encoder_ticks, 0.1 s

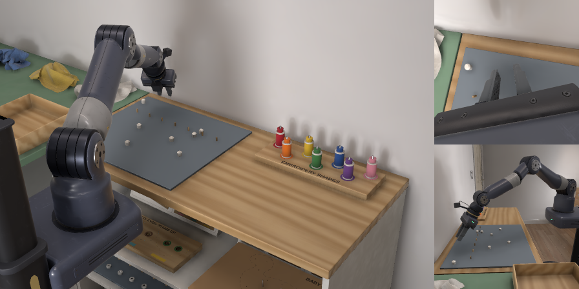R joints -26 72 41 -2 33 2, 744 337 83, 51 23 -83, 43 -90 1, 26. Torso joints 534. Base. Camera -700 -991 1009, 69 52 -51, 59 -80 -3
1747,2872,2509,2027,2420,2074,26,534,0,0,2048

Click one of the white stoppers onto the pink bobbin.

1709,2929,2424,2040,2423,2060,26,534,0,0,2048
